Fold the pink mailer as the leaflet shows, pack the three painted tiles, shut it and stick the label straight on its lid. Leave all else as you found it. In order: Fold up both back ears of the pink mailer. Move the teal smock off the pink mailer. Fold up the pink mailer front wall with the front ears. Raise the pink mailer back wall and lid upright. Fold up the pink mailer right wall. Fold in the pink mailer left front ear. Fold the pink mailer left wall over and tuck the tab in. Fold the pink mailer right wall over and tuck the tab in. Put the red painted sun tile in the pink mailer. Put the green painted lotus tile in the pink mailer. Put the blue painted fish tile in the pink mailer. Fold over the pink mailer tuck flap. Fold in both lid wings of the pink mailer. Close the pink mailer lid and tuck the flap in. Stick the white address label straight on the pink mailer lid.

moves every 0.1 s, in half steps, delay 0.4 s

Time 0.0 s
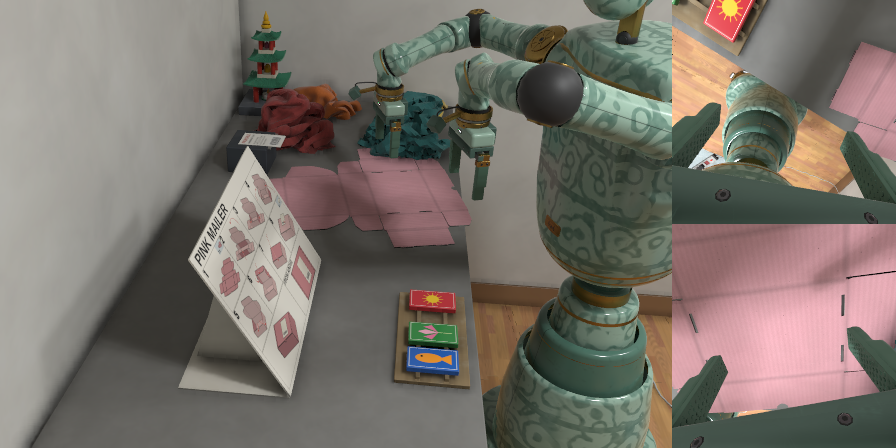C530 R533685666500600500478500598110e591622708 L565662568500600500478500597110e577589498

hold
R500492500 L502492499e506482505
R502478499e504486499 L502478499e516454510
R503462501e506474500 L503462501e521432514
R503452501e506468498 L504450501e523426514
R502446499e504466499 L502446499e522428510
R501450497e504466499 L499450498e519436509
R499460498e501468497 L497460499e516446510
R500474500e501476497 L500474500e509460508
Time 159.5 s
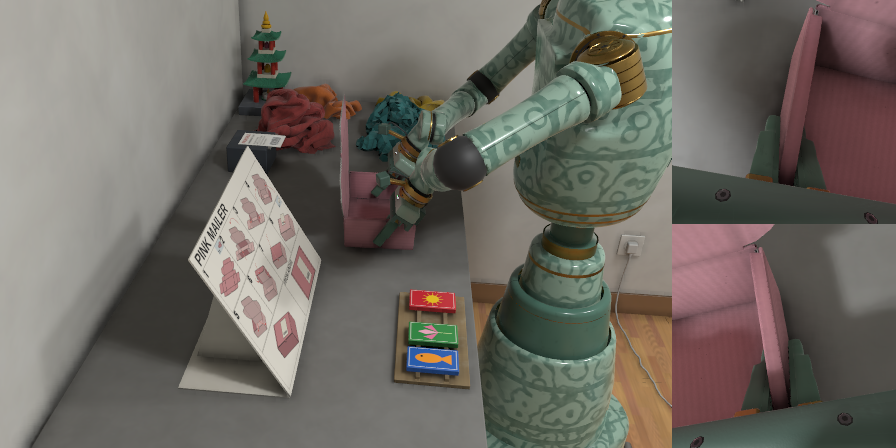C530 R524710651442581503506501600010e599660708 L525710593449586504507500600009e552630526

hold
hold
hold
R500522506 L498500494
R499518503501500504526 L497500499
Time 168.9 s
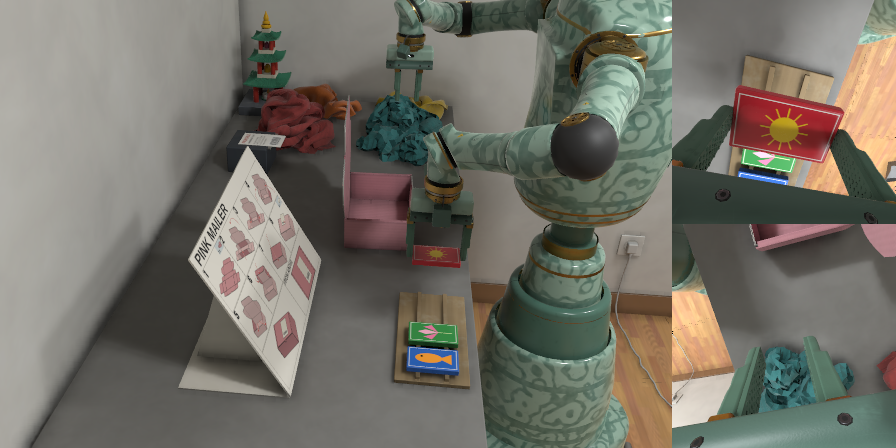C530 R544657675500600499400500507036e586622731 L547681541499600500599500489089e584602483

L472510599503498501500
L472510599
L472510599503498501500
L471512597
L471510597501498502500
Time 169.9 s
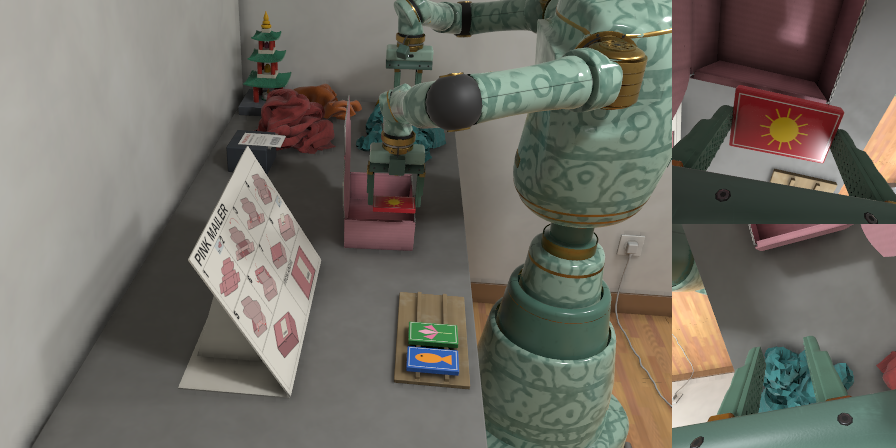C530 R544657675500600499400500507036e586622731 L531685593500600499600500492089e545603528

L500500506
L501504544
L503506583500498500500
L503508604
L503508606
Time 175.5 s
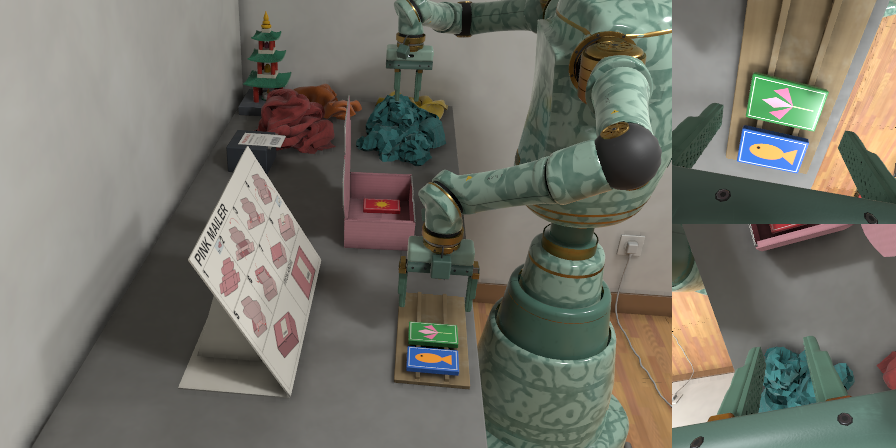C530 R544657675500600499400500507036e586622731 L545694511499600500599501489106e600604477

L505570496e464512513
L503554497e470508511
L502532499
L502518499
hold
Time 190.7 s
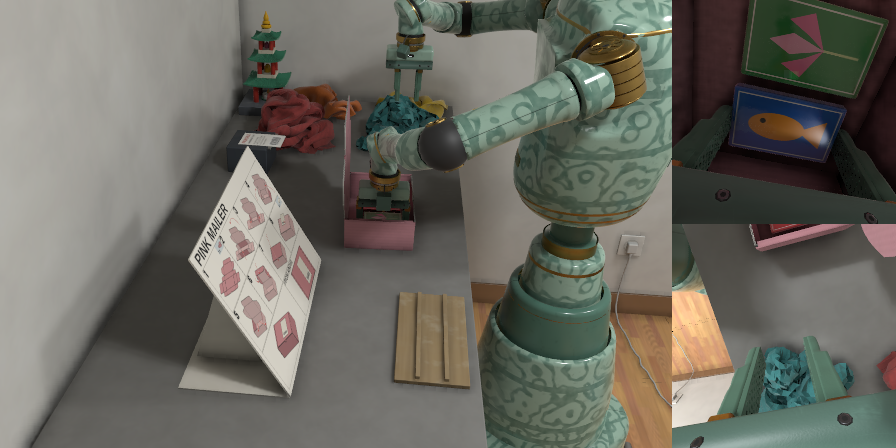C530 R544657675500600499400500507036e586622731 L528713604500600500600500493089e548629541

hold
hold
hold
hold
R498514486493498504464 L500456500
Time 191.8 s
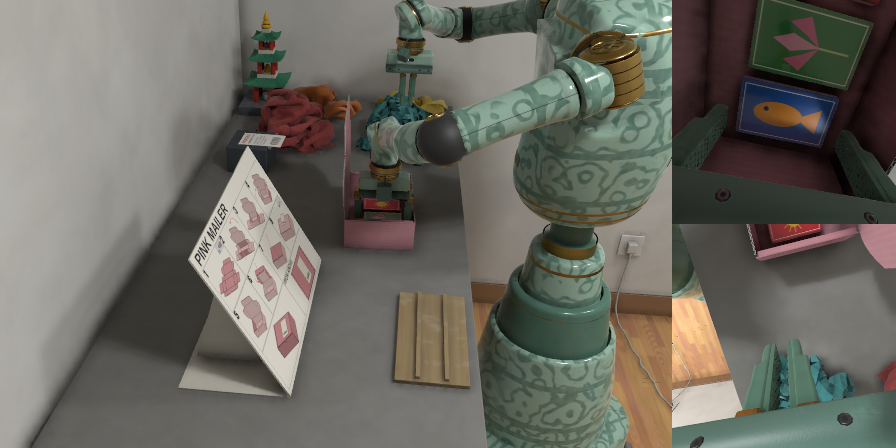C530 R544661671498600492400498506000e588629729 L528701604500600500600500494098e545620536

R499534469481500506500 L506388500500500506460
R499534469483498507500 L502386508500500506475
R499534469483498507500 L499386511500500506500
R499532469481500508500 L490390514500500508500
R499532469481500508500 L475398520500500508500
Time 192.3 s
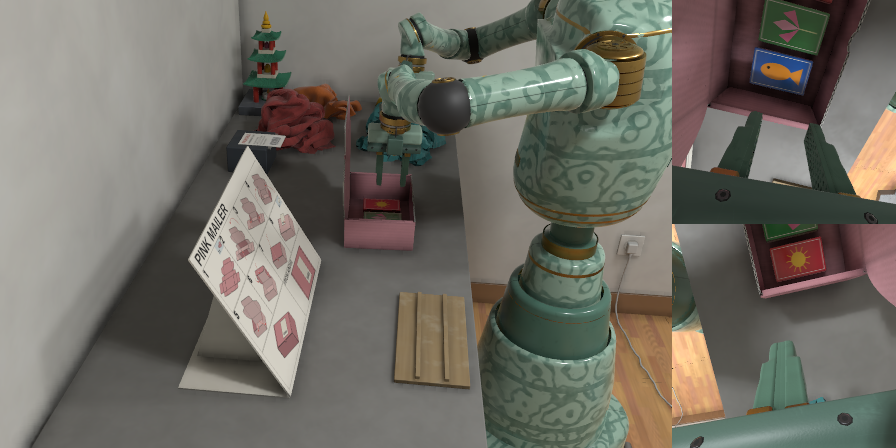C530 R543671662493597475400494506000e595643725 L531672600497600501600503494016e545600529

R497532470483498507500 L448424535499500509500
R497534470483498507500 L422450547499500509500
R497534471483500505500 L407470552500500508500
R498530473483500505500e532536474 L410480549500500508500
R499518484 L446490529
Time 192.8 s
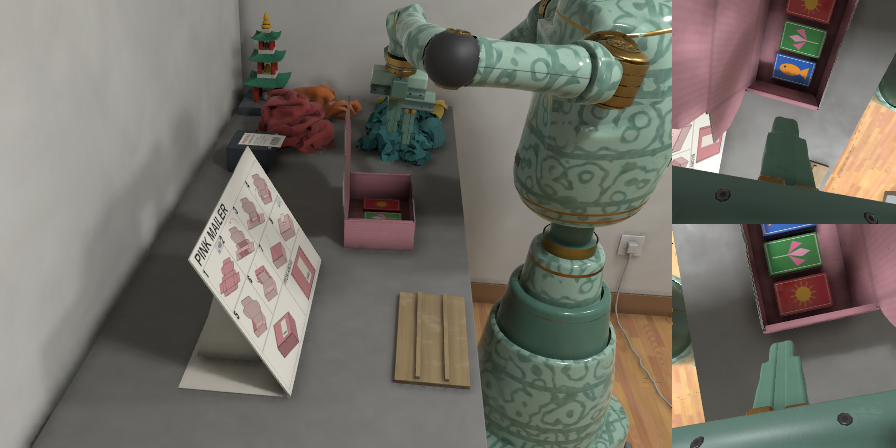C530 R543680654488591460401489506000e602654720 L527643604489599501599511494000e545583534

R502504493497500503500 L482498510501500504500
hold
hold
hold
hold
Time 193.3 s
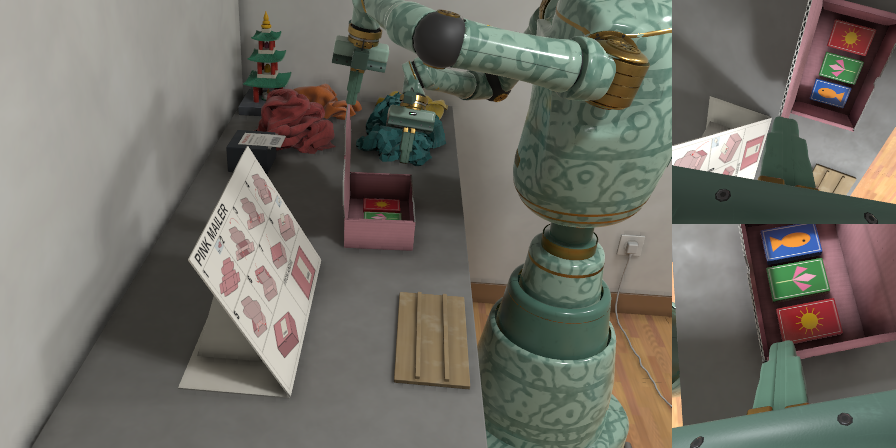C530 R542688648485584448401486506000e608661715 L508637615484599500599516494000e543584547

R504522499500502500500 L494514502500502500500
R508542498500504500500 L490528503500504500500
R506536498 L497528503
R502518499 L503520501
R500510500 L508516500
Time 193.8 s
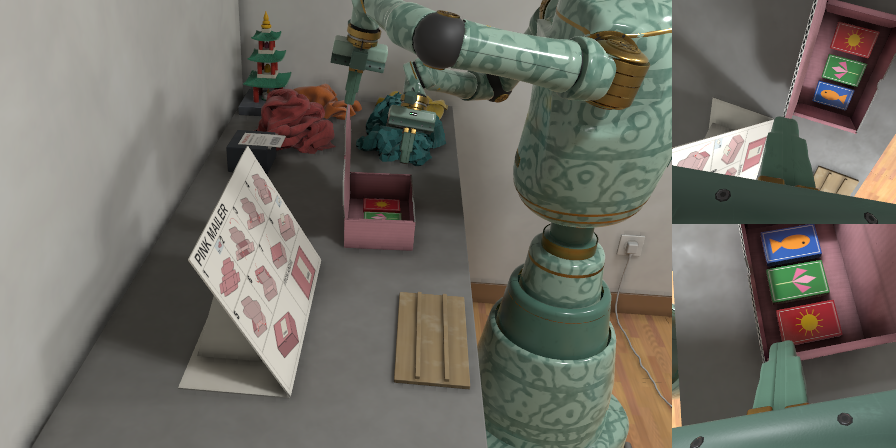C530 R542688648484584448401485507000e610662715 L507638615483598501598517494000e543585547

R502510499 L512514498
L520512498501500502500
L530514497499500504500
L545522497500500508500
L559532494500500515500
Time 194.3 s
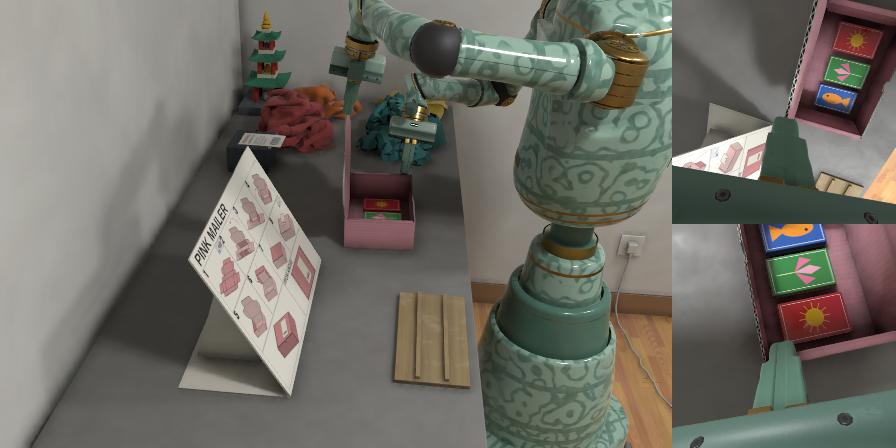C530 R543695647483584448401485508000e612663713 L507644615483598501598517493000e542588546

L575548494500500521500
R502510499501500497500 L579564492500500521500
L567566494501500516500
L555556496501500510500
L549550495500500508500
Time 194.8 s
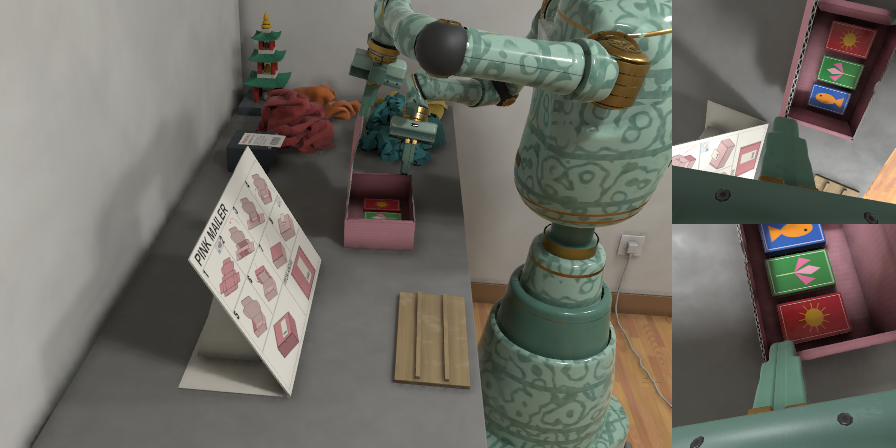C530 R543695647482584448402485509000e612663713 L520646615471596502596529493000e543586541

L547552496500500506500
L542574495499500504500
L530588495
L495562497
L459526502
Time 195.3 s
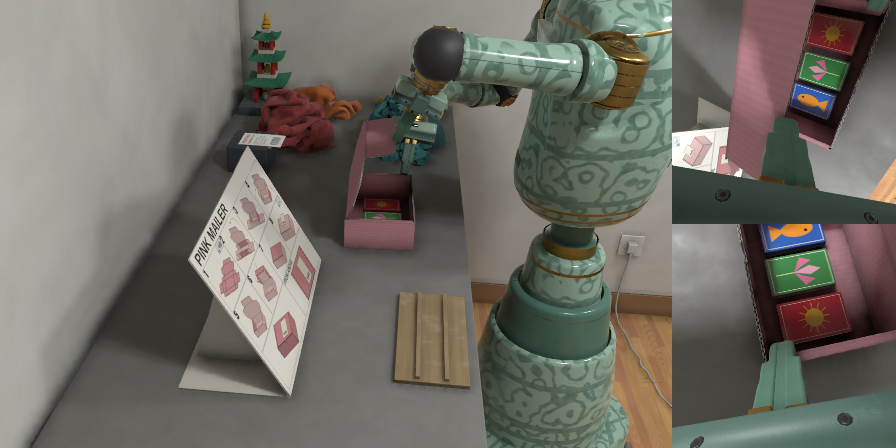C530 R543695647483584448402485509000e612663713 L537661613459591503591542493000e542591545

L439508504
L438502502
L461500502
hold
hold
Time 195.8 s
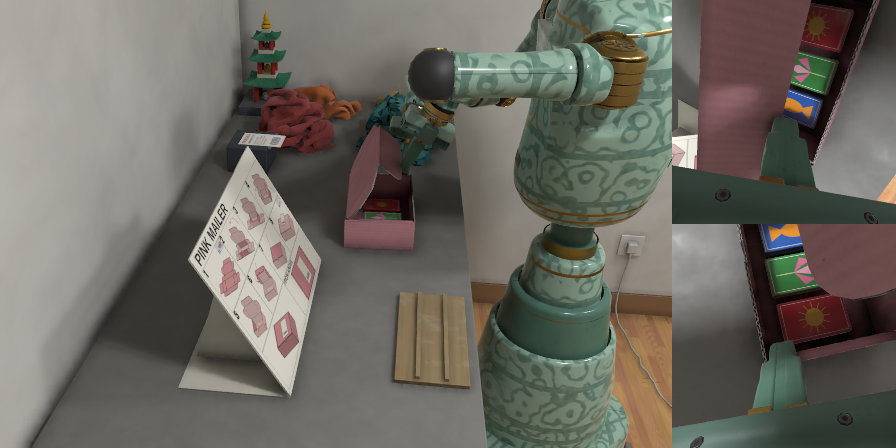C530 R543695647483584448401485509000e612663713 L536675613457590503590543493000e541600546

hold
R505480517 L525466492
R507452536 L549432483
R504430539506500498500e483464539 L555428460
R498428534509500495500 L545446436499500498500
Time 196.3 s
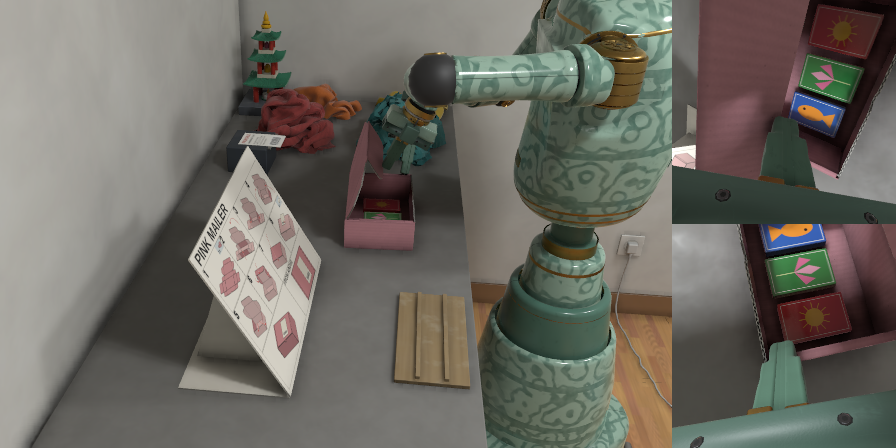C530 R543695647483584448401485509000e612663713 L529675614457590503590543493000e541600545

R490428530514500491500 L516474416502500487500
R487428531520502490500 L489500403505502475500
R477434534524502489500 L478512400508502470500
R467446535523500487500 L472516404508502470500
R453476538524500489500 L458524417508502472500
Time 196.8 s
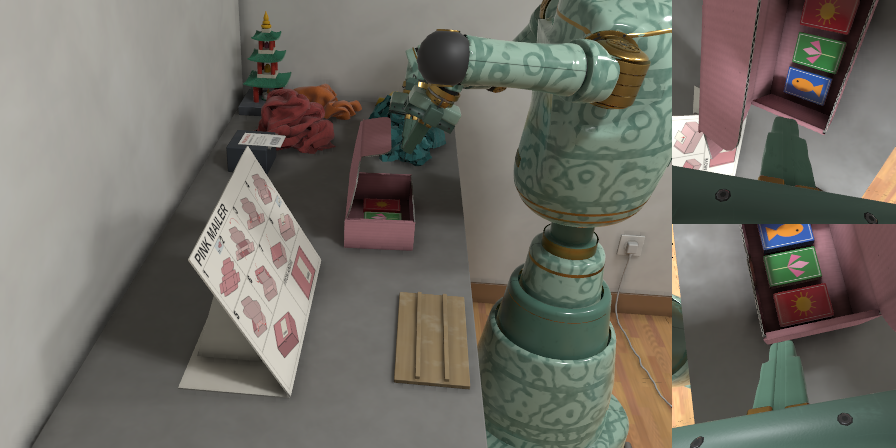C530 R543678657485588454401488508000e605653723 L540660601461592504592540494000e545589531

R440510537522502489500 L442534434508502472500
R433528533522502489500e449490463 L428540457508502470500
R429530528520502492500e450496453 L418540477508502472500
R426520517513502496500 L411530496505502484500
R430506505 L413514508502502493500
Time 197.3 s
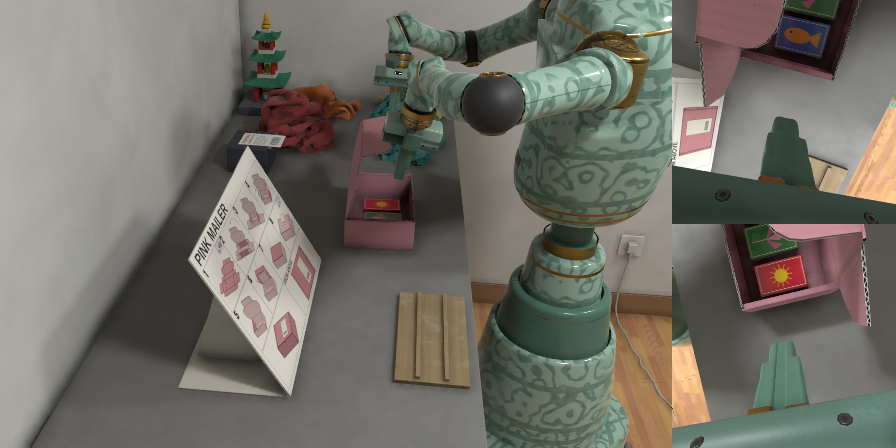C530 R532669666494596474400496508000e588639724 L529666577487598513599514494000e559597503

R458500500 L446504508
R485500500 L483500505
hold
hold
hold
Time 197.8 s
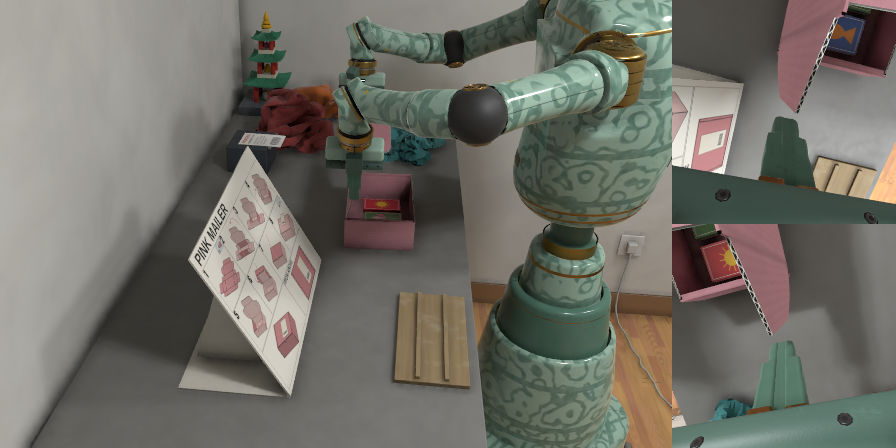C530 R514673670499599483400501509000e577636712 L508673575502598517600499493000e553603512

hold
hold
R500500500
hold
hold
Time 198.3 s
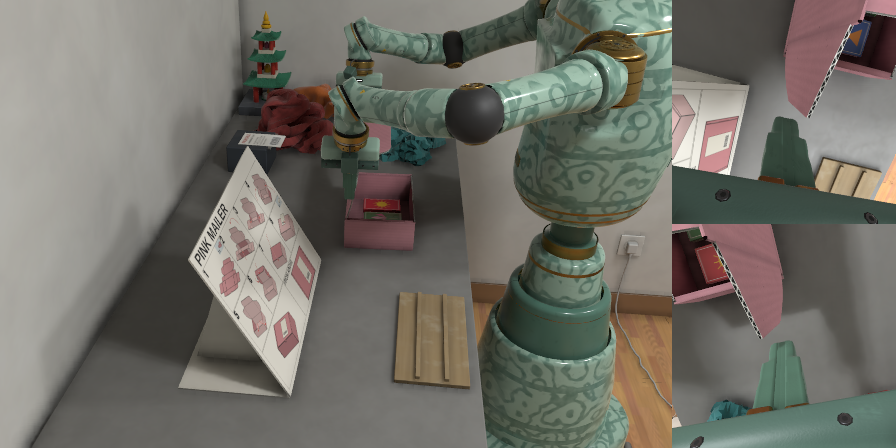C530 R514673670498599483400500509000e577637712 L508673576501599517600500493000e553603512

R500498500
hold
R504500492500498500500 L506500505
R506500479500496500500 L512500513
R509500476500496500500 L516502518
R513502481 L515502514
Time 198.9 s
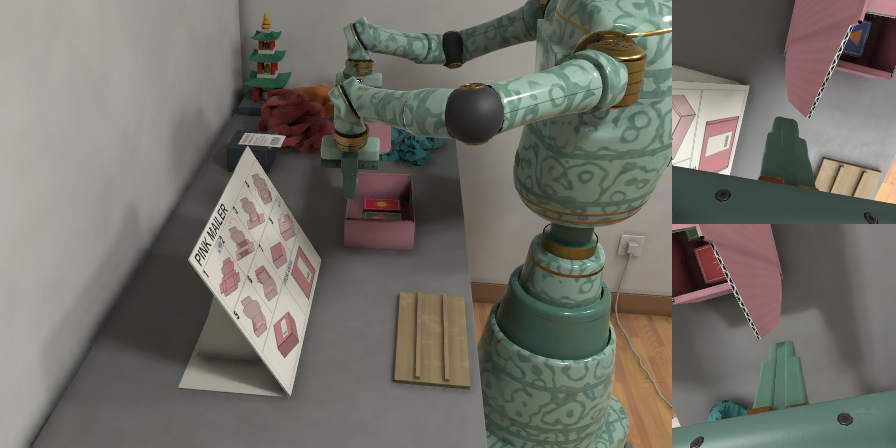C530 R514673670498599483400500509000e577637712 L508673576501599517600500493000e553603512

R519502486 L520502511
R524502482 L525502513
R527502479 L530502516
R528504477496498499500 L530504516
R528506477 L530506516
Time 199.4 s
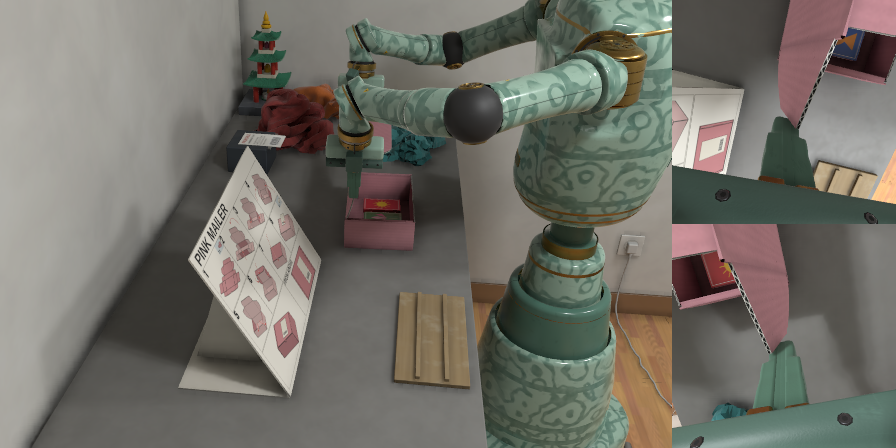C530 R516674667498599485400499507000e577637712 L511674578501599516600500493000e553602512

R528506475 L533506517
R529504472 L534504523
R527502466 L532504528
R522502462e500514487 L526504532
R517504459 L521504535
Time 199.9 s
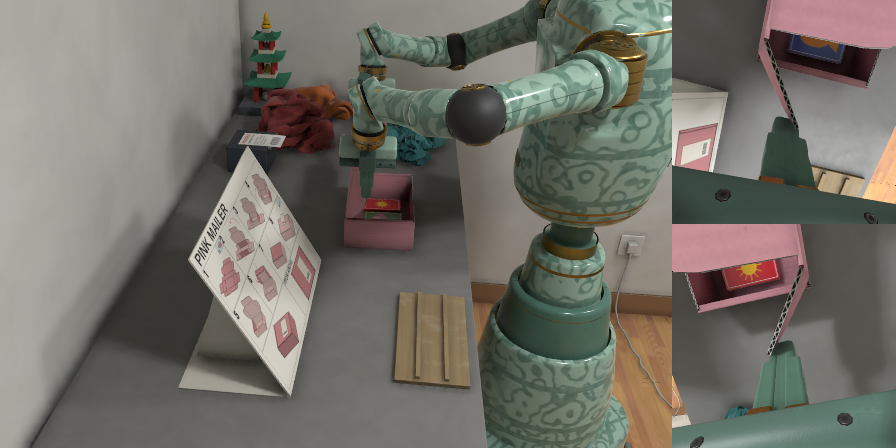C530 R523675663499599484400500506000e579639714 L518675581501599516600500493000e553603511

R513508460 L519508536
R512512465 L519510534
R517516474498500501500 L520516525
R522522485 L523524512
R523530493 L523530501
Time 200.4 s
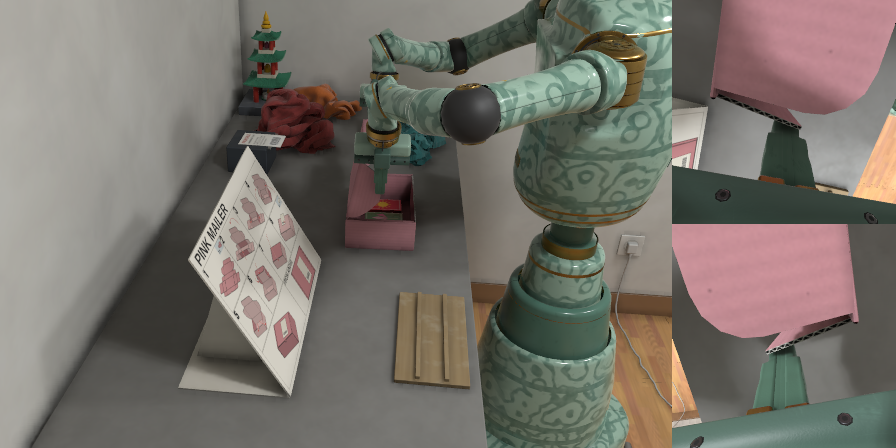C530 R528676653499599484400500506000e579642710 L525676589501599517600500493000e551604515

R522534497 L522534497
R518534499 L518534499
R516534499 L515534500
R512530498 L511528501
L504520499
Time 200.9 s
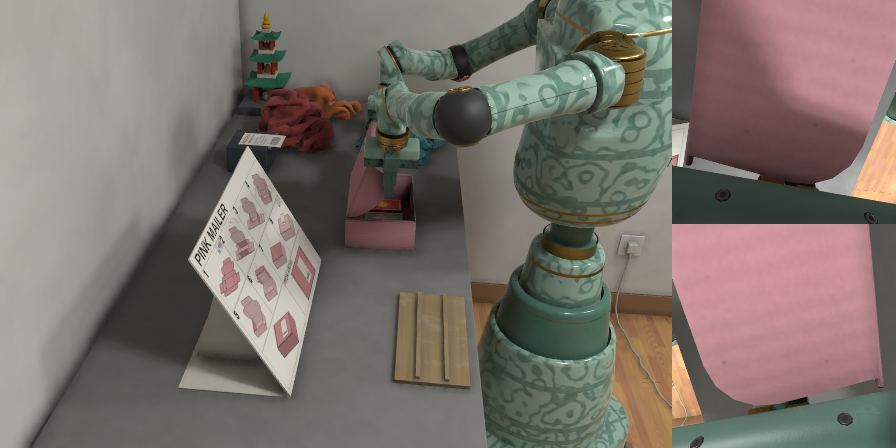C530 R533683648498599483400499506000e582647709 L531682593501599517600500493000e550608517

hold
hold
hold
hold
R504516505501504497500 L503512495499498498500
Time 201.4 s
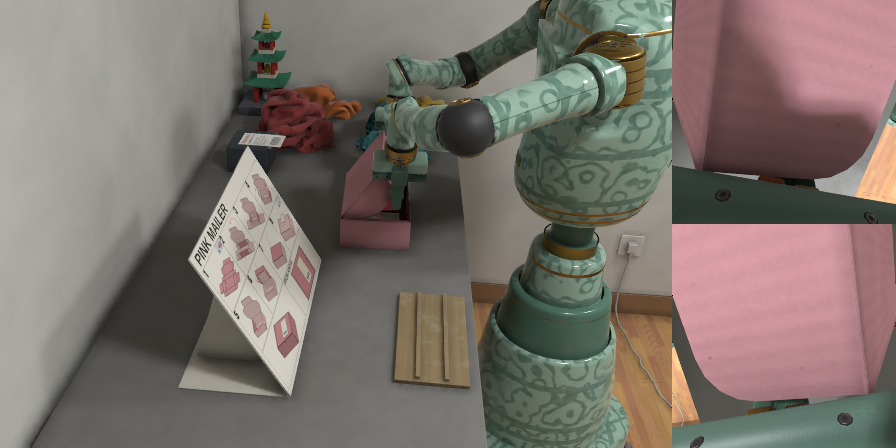C530 R536688648497598483400498506000e586650710 L534688593500598518600501493000e551611517

R511530509499506498500e523520499 L505514490499496498500
R518536509 L501476483500496500500
R519534507 L495428485499498504500
R514526504 L502412493496498514500e502438485
R508520504 L513416509493498525540
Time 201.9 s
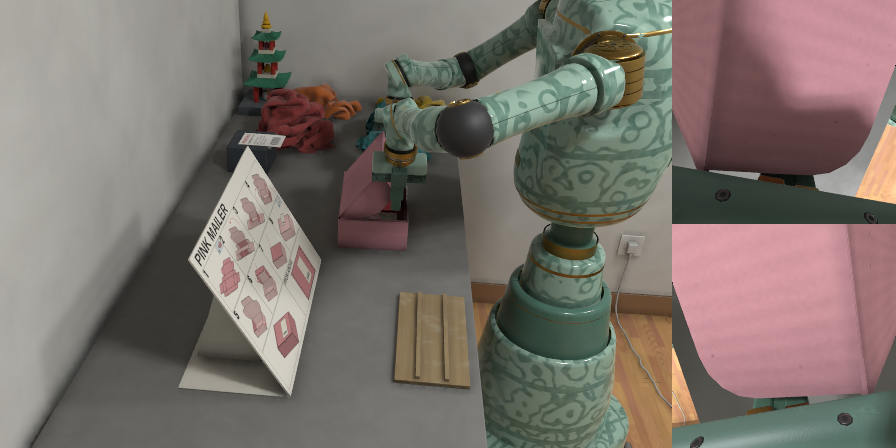C530 R537690649497599483400499508000e588652710 L534690592501599517600500494000e551612516

R502514506 L516432533491496532540
L514450559489496533540
L511468576489498533521
L508480586491498532500
L508484586491498532500
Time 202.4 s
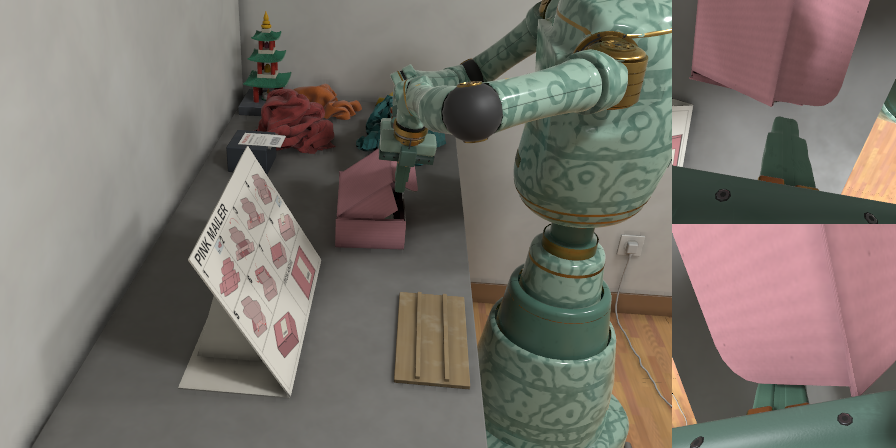C530 R540696650497598482400499509000e591654710 L536672591486598514599514496013e550598516

L508490581492498530500
L506520567496498520500
L506550546499500509500
L503540522
L502514506500500500500
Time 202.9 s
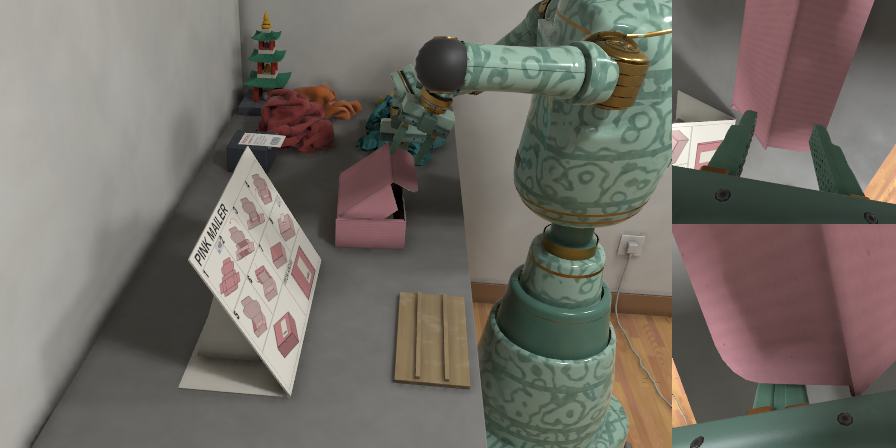C530 R540696650497598482400499509000e591654710 L539665612457590504590543496049e542589549

hold
hold
hold
hold
L498500501
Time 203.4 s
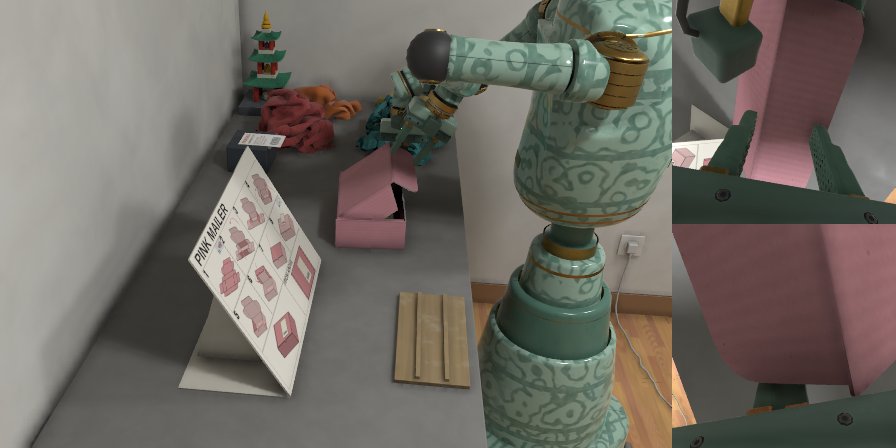C530 R540696650497598482400499509000e592654710 L540672620451587502587549496049e541594558

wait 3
L489518504
L478534505
L476534503
L477526501
L475522501
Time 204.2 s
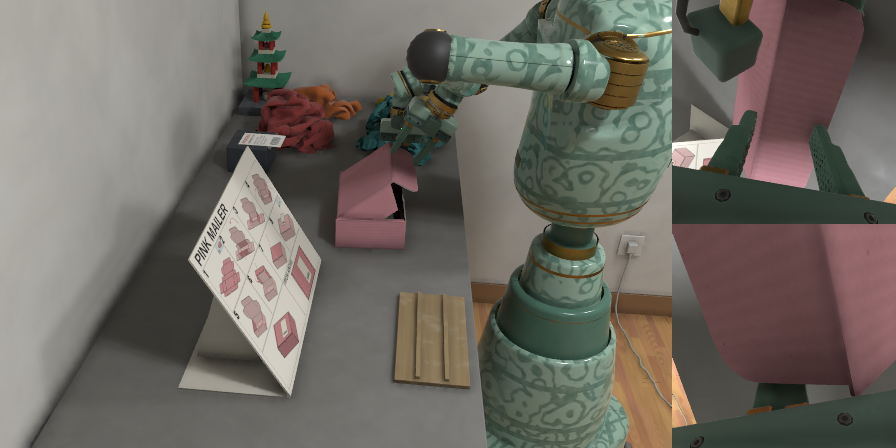C530 R540696650497598482400499509000e592654710 L539673620451587502587549496049e541596558

L473522502
L484526501
L498530501
L502530499
L502528499500500500497
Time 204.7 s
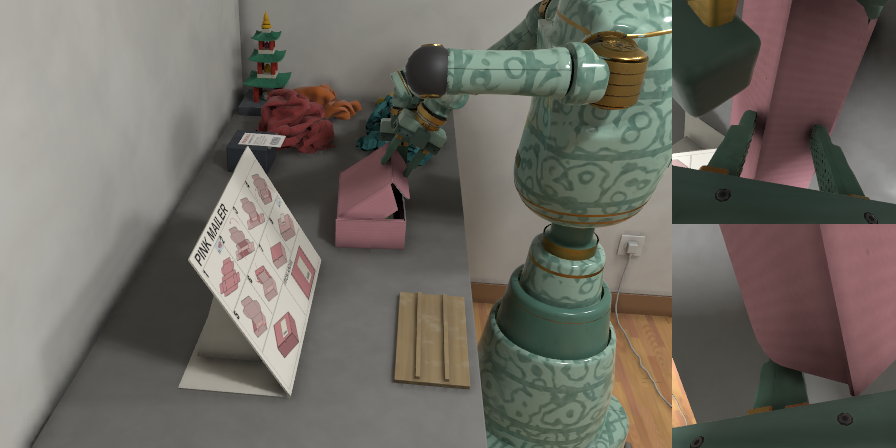C530 R540696650497598482400499509000e592654710 L533681621452587502587549496049e541602557

L502528499500500500496
R502508508 L503528501500500500504
R504482526 L503524501
R503450549 L504516501499498498515
R502430560 L512518498
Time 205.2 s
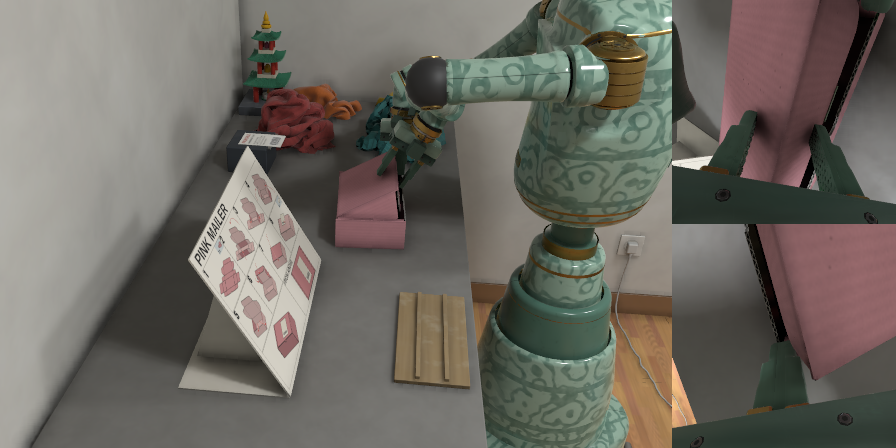C530 R540696650497598482400499509000e592654710 L533687621451587503587549496047e541607557

R501430565 L520524498500500500518
R500434569 L525532499
R501440565501500497500 L523534499
R500462542e507474523 L518536499
L510532499
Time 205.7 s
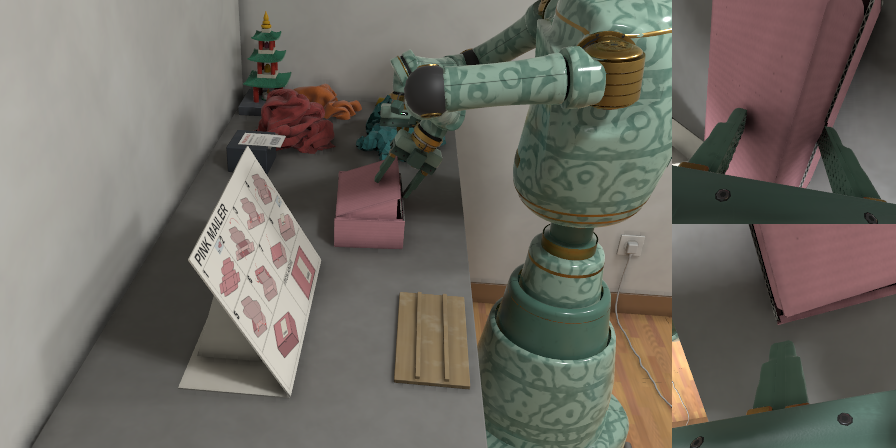C530 R541685660498598483400499509000e592645721 L535693621452588502587548496081e542612559

R501498502 L504526499
R500498500 L502522499
L500514500
hold
hold
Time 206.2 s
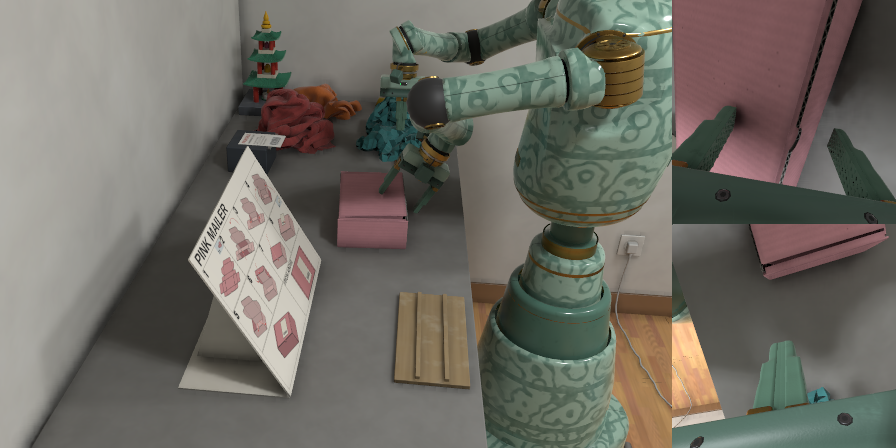C530 R541675671498599483400500509000e593639727 L538702621451587502587549496085e544618560

hold
hold
R466506513503502516540 L500468494
R430512526506502532500 L500430485
R421512529507502536500 L493422458499500490500
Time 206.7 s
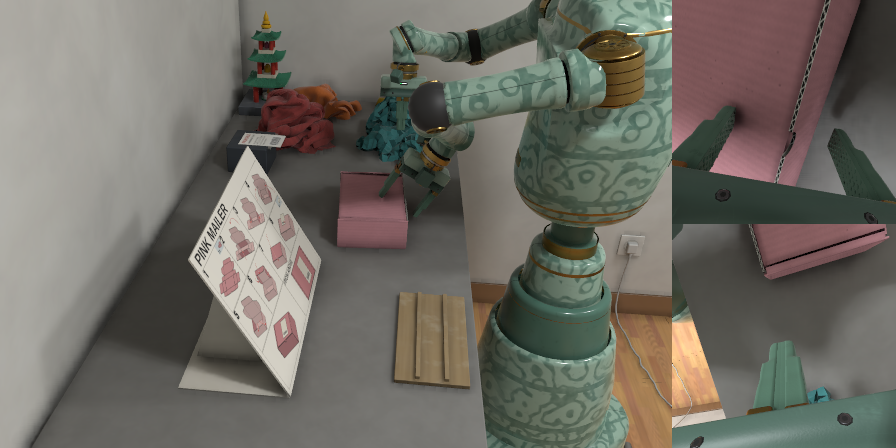C530 R541675671498599483400500509000e593639727 L538703621449586502586551496085e544619561

R423510528509504537500 L492440427500500485500
R421508529509504537500e512534479 L491458409499500477500
R421510529507504537500 L491470402497500471500
R421510530507504537500 L493474402497500470500
R423508530508502539500 L493474402497500470500
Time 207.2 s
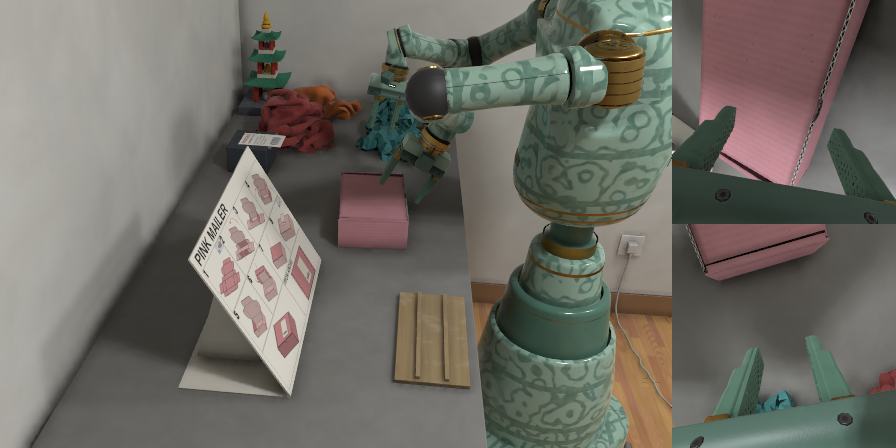C530 R525678677475596488404476510040e595645724 L537689612455589502589545496085e541607549

R423506530508502539500 L492474400497498470500
R423508530507504537500 L493474402499498469500
R423506530507504537500 L493472402499500469500
R425506529507504537500 L495474408498500473500
R427506527508502539500 L497484442499500484500
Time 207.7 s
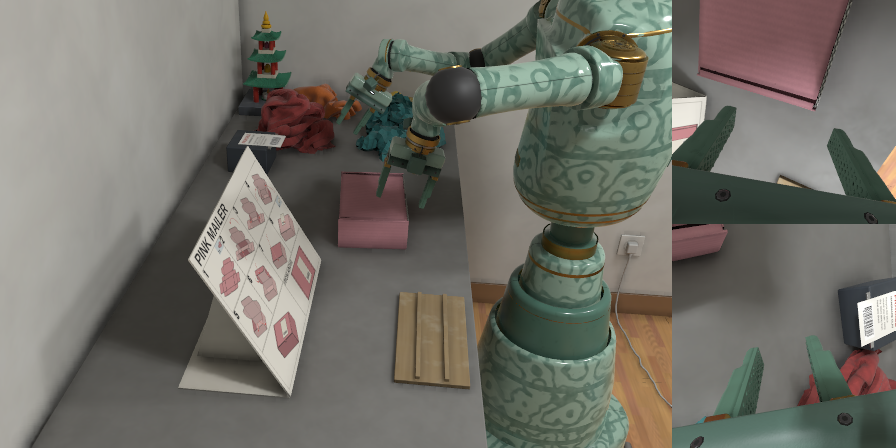C530 R503680684444583494417445510040e597651719 L535682585481598501598519495085e549598519

R425506529508502539500 L498492480
R425506529507504537500
R433504527509504535500
R460502514505502522500
hold
